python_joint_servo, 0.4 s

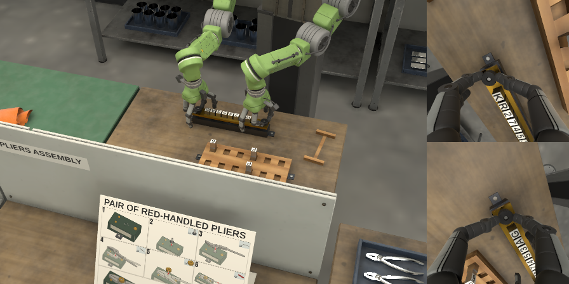R joints -9 -8 56 59 125 145 -31, 477 -120 60, -11 3 -99, -95 29 11, 20, tips 17 -3 142, 18 32 148, -18 60 147, -18 -60 147. L joints -18 -22 68 58 123 144 -57, 423 90 58, -11 3 -99, 95 -30 -11, 19, tips 19 2 141, 18 -33 148, -18 -60 147, -18 60 147. Torso joints 750. Base. Camera 1673 605 1330, -61 -34 -71, -46 89 -3
right.servo_j([-0.161, -0.145, 0.972, 1.021, 2.180, 2.538, -0.542])
right.gripper.move(0.020)
right.move_thumb(0.017, -0.003, 0.142)
right.move_index(0.018, 0.032, 0.148)
right.move_middle(-0.018, 0.060, 0.147)
right.move_ring(-0.018, -0.060, 0.147)
left.servo_j([-0.307, -0.388, 1.187, 1.020, 2.152, 2.507, -0.991])
left.gripper.move(0.019)
left.move_thumb(0.019, 0.002, 0.141)
left.move_index(0.018, -0.033, 0.148)
left.move_middle(-0.018, -0.060, 0.147)
left.move_ring(-0.018, 0.060, 0.147)
torso.move(0.750)
base.move(0.000, 0.000, 0.000)

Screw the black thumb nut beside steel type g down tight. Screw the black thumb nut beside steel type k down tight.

right.servo_j([-0.146, -0.143, 0.947, 1.044, 2.201, 2.521, -0.423])
right.gripper.move(0.004)
right.move_thumb(0.018, 0.010, 0.133)
right.move_index(0.018, 0.004, 0.140)
right.move_middle(-0.018, 0.061, 0.147)
right.move_ring(-0.018, -0.061, 0.147)
left.servo_j([-0.321, -0.412, 1.202, 1.023, 2.160, 2.481, -1.072])
left.gripper.move(0.004)
left.move_thumb(0.019, -0.013, 0.131)
left.move_index(0.018, -0.007, 0.140)
left.move_middle(-0.018, -0.061, 0.147)
left.move_ring(-0.018, 0.061, 0.147)
torso.move(0.752)
base.move(0.000, 0.000, -0.001)
